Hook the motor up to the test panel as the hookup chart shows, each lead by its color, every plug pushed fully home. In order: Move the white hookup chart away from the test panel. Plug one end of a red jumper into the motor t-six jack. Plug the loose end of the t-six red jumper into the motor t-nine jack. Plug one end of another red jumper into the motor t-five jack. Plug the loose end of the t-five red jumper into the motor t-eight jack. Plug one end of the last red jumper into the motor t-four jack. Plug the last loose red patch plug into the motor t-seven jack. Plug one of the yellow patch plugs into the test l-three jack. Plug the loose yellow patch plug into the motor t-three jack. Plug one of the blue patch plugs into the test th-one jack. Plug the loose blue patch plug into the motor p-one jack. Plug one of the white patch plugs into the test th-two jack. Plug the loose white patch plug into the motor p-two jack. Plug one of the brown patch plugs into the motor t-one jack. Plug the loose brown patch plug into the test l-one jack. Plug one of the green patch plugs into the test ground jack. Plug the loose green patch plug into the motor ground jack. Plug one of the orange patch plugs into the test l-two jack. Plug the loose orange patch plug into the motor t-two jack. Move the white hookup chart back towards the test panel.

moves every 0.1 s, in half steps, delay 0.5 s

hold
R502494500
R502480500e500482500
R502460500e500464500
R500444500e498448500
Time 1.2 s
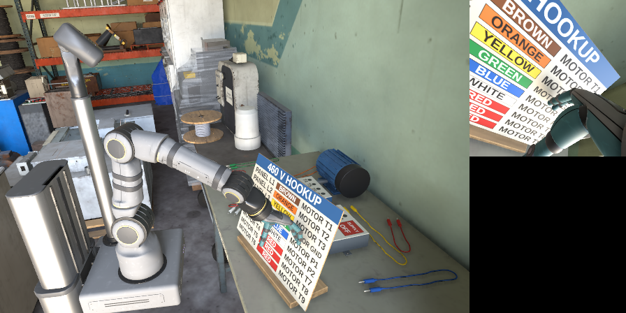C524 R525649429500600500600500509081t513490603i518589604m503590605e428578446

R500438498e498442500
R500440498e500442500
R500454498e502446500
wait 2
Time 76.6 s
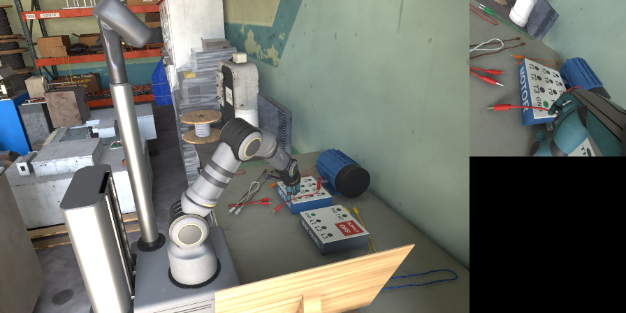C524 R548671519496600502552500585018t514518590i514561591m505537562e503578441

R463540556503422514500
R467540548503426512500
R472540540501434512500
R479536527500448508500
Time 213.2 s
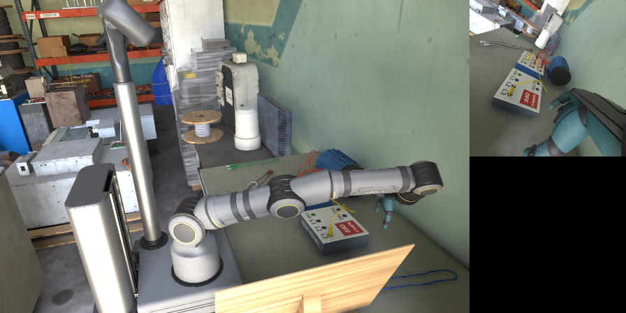C524 R597641441483599503516500599048t513498604i512581604m506536562e527608420

R500532498
R498564496500498500500
R498594492500496500500
R495622490
R495642490500496500500
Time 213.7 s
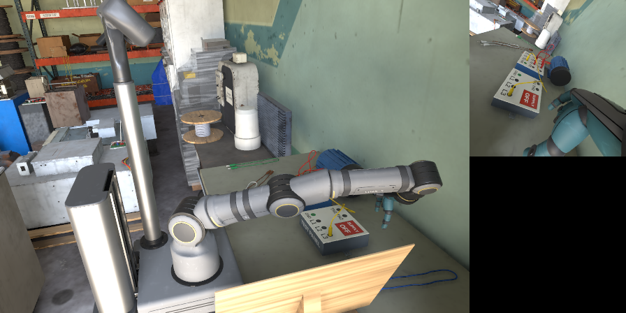C524 R597641441483599503516500599048t513498604i512581604m506536562e527608420

R496642492500496500500
R498634494
R498612496
R498590498
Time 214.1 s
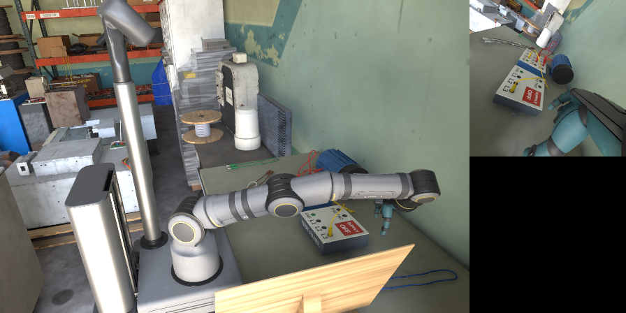C524 R597651441483598503515500599048t513498604i512581604m506536562e526607418

R498564498
R500542500
R500524500
hold
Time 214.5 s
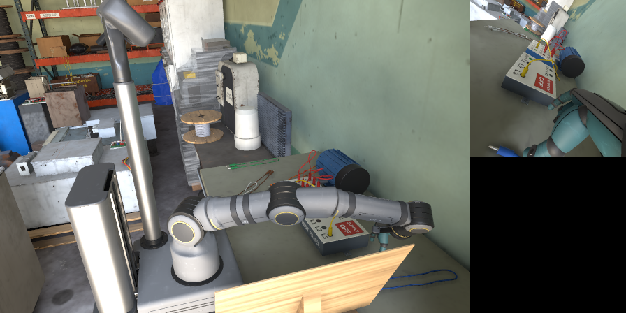C524 R596672439482598503513500599048t513498604i512581604m506536562e528613416

hold
hold
hold
R498508500500494500500
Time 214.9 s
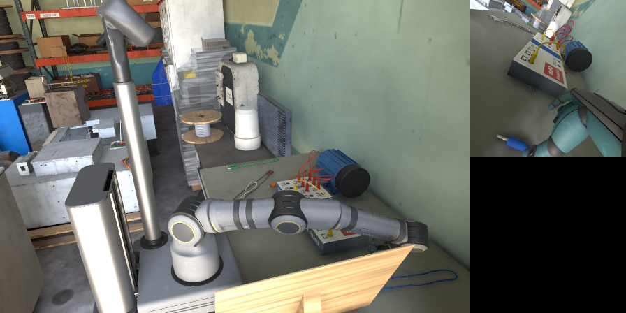C524 R596682439482598502513500599048t513498604i512581604m506536562e528617415

R496518500500488500500
R496532502500484500500
R496540502500486500500
R498538502
R498530500
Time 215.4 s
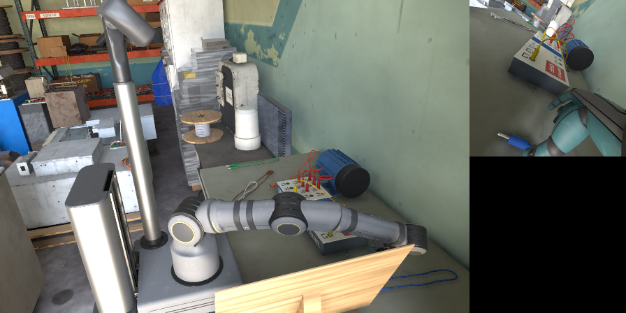C524 R596683439483598502513500599048t513498604i512581604m506536562e529617415

R499518490
R499510478
R498502470
R498500468
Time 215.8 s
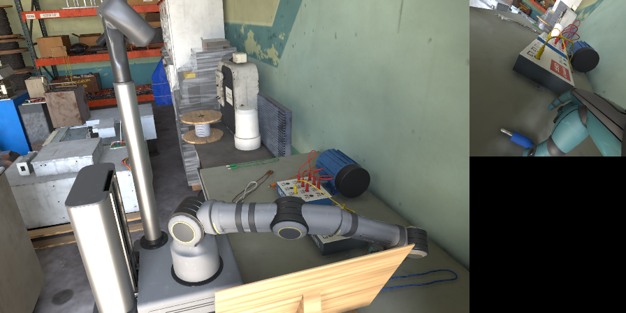C524 R596687439483598501506500600048t513498604i512581604m506536562e530623417

R499500476
hold
hold
hold
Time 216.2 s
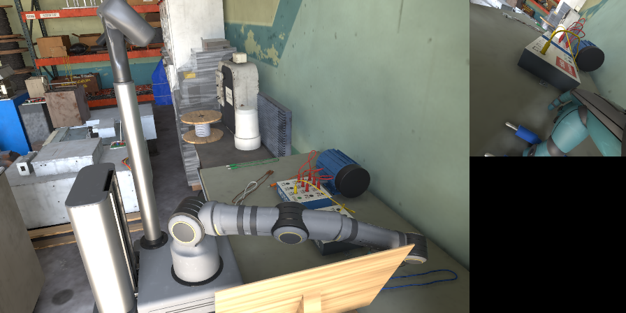C524 R595691438482598501504500600048t513498604i512581604m506536562e530626417

hold
hold
hold
Rt500503496i500494493
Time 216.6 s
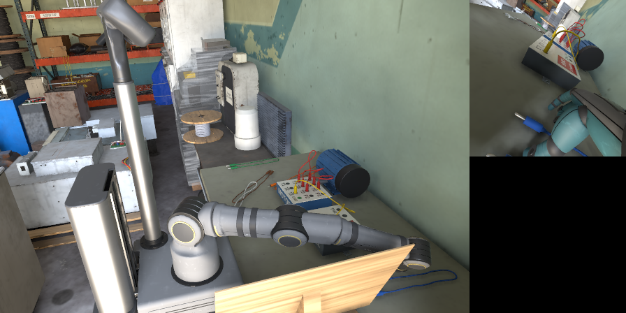C524 R595691435482598501505500600048t513498604i512581604m506536562e530627416

R500500498t500509490i500489487
Rt500511487i501489488
Rt500511490i501490493
R498500500t500510495i501490498
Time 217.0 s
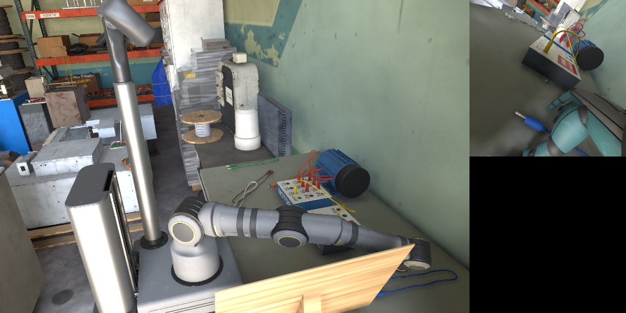C524 R595691434482598501505500600048t513498604i512581604m506536562e530627416

Rt501511498i501495499
Rt501505499i501495499
Ri501496500
hold
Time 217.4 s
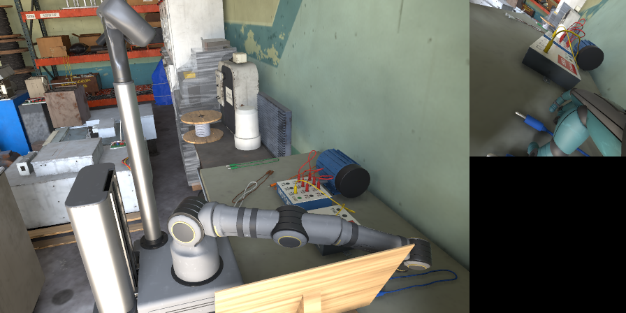C524 R595691434482598501505500600032t513508594i513569592m506536562e530627416

Rt500501500
Rt500502500i500499500
hold
Rt500503499i500496498
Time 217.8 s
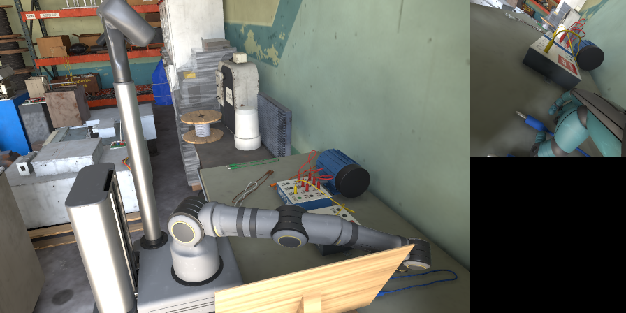C524 R595691434482598501505500600019t514518590i514561591m506536562e530626416

Rt500501500i499500500
R500500500t500503499i500497499
R500504500t500501501i500502501
R498508500
R498514500
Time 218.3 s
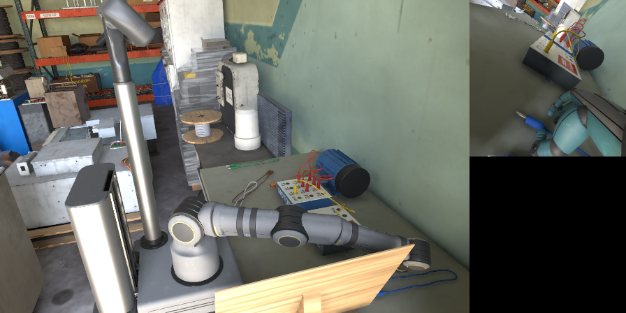C524 R595691434483598501505500600015t514519590i514557591m506536562e530626416

R496518500
R496522498
R496518498
hold
R498506500
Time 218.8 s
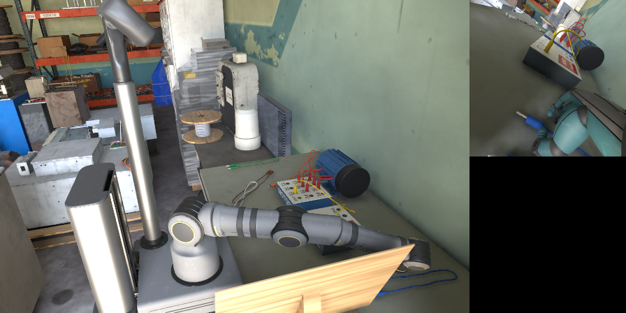C524 R595692434482598501505500600013t514521591i514557591m506536562e530627416

hold
Rt500499500
hold
hold
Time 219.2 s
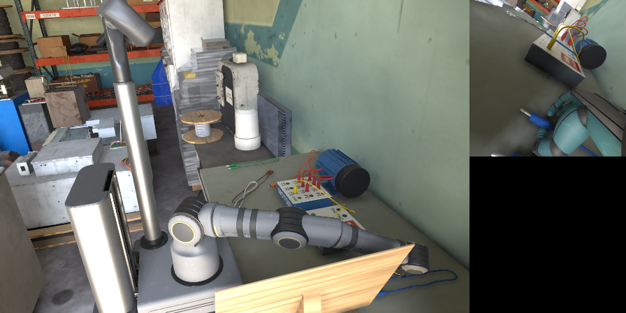C524 R594695434483598501504500600013t514521591i514558591m506536562e530628415

Rt501505500i500495500
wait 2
Ri500495500
hold
Ri501496500
Rt500502500i501496500
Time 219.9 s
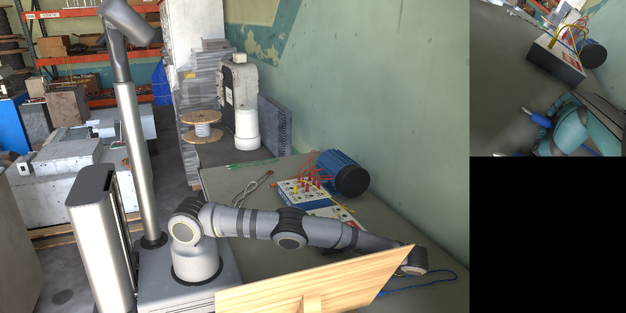C524 R594695434483598501505500600011t514523590i514556591m506536562e530628415

Ri501496500
Rt500499500i500499500
Rt500503499i500497498m500500499
Rt501507497i501494496m500500497
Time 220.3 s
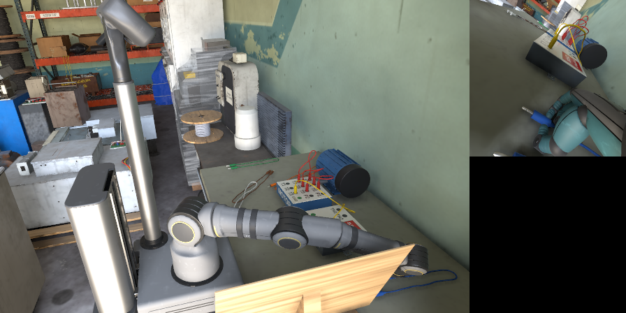C524 R594695434483598501505500600005t515526590i515550591m506536562e530628415

Rt501508497i501493496
Rt501509497i502492496m500500497
Rm500500497
Rt501505498i501495498
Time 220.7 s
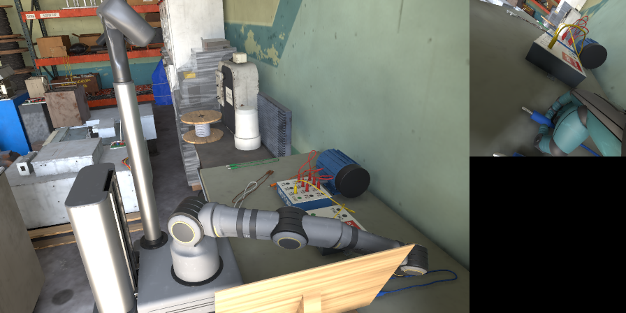C524 R594695434483598501505500600004t515526590i516548592m506536562e530628415

Rt500504499m500500497
Rt500503499i499497499
Rm500500497
Rt501504499i500496498
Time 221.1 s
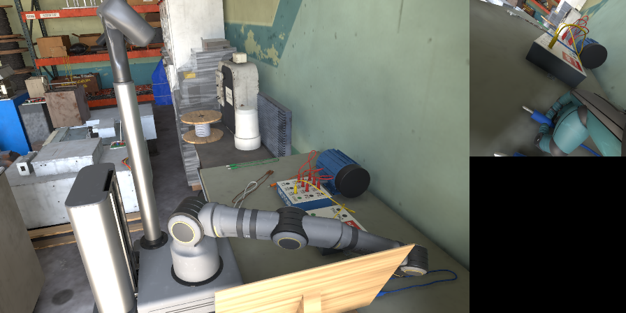C524 R594695434483598501505500600001t515528589i516547591m506536559e530628415

R500496500t501509497i501492496m500501499
R500488500t502514493i502487492
R500470500500500498500t502516491i503485490
R500446504500500494500t501511494i502489493m500501499
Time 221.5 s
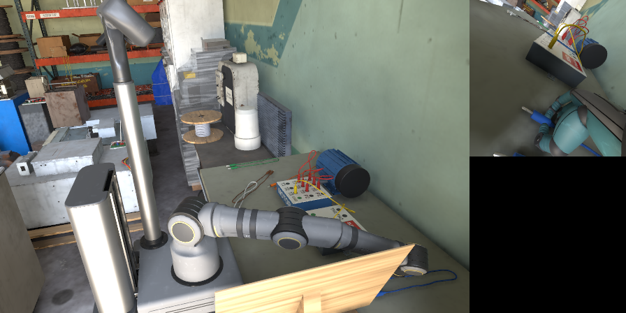C524 R594695434483598501505500600002t515528590i516548591m506537555e530628415

R499420512499500484500t501509496i501491495
R497396524500502468500
R494376538499504450500
R489360555498506434500
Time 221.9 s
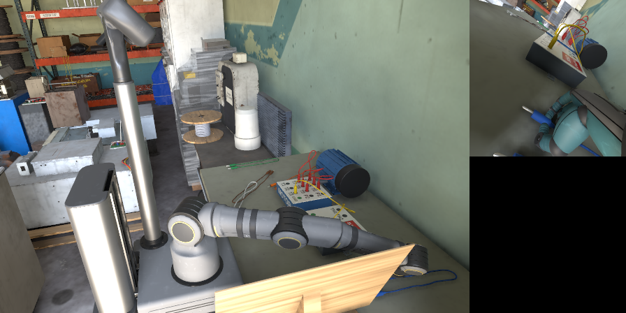C524 R594694434482598501505500600001t515529590i516547591m506537554e530626415

R486362575498508426500t502510495i502490494
R483376597496512422500
R485406621494516426500t502509496i502491495
R486440645492520430500t501509496
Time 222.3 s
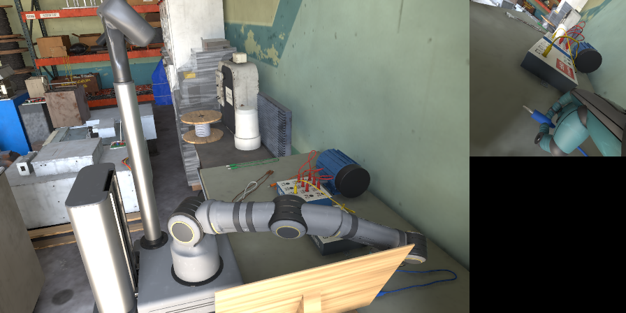C524 R595683436492600501505500600002t515528590i515547591m506538553e525608412

R489468665493524438500
R492488677493526444500t502511495i498489493
R494496685493530452500t503514493i498487491
R497500688494532460500t503516492i499485489e519500629
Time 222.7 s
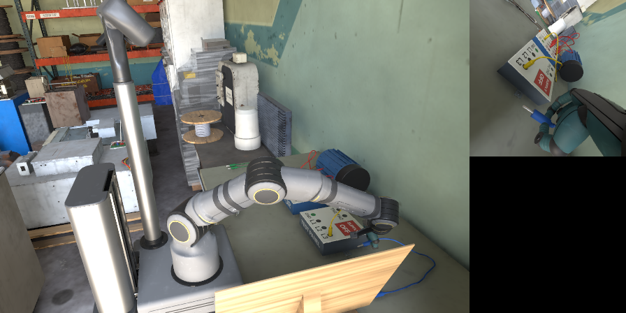C524 R595662448530595499509498600002t515528589i517547591m506538553e509584411

R498502682494534468500t503518490i502483488e520510647
R501508666495534474500t503519488i504482486
R506520634495530482500t503520487i504481485
R509538596497524488500t503520488
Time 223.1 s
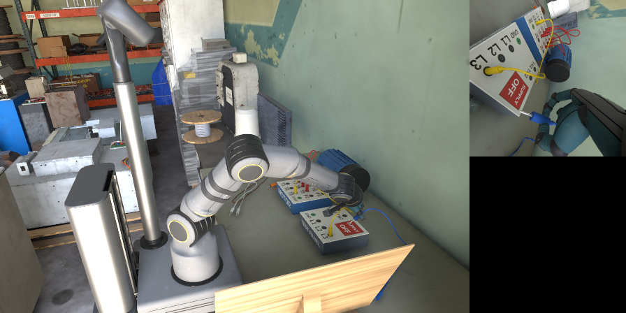C524 R595657468555583491519498598001t514529589i520547591m506538553e505579416

R511552557
R514562529500508496500
R511558511t503518490i504482487
R508548502t502514493i503485490m500500499
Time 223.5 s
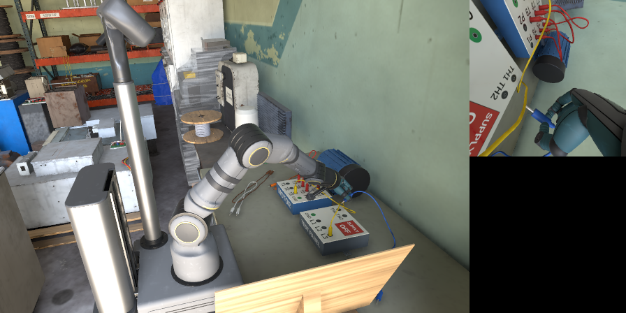C524 R595657498568570477537495593001t515529589i516547591m506538553e509581440

R504534498t502509495i502489493m500500498
Rt501508497i502491495m500500499
hold
Rt500510496i501489494m500500501
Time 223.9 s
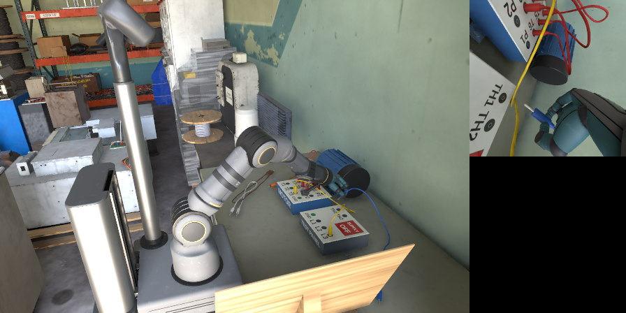C524 R597664507568567470544495590001t515530589i516547591m506538553e514588447

hold
hold
hold
hold
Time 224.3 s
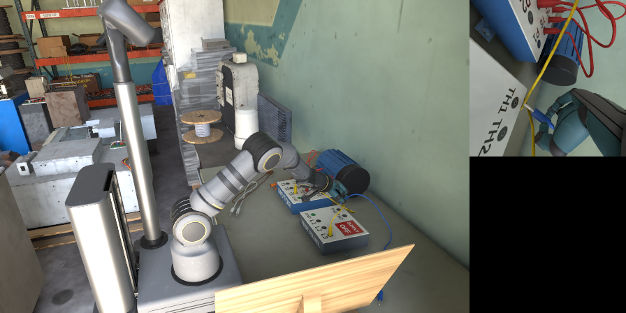C524 R598669507568567470544495590002t516528590i517547591m506538552e516590448

R498506502
R496512504
hold
hold
